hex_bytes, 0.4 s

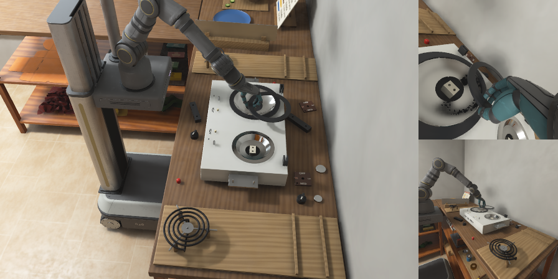R 152 1006 1089, 2 100 1, 99 -2 -10, 14, tips 12 27 104, 19 54 105, 4 54 103. Base. Camera 1140, 0 74 67, 100 0 0

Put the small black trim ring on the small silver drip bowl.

3A66A27FF81D8037FCFFC800800800800800800800800800800800800
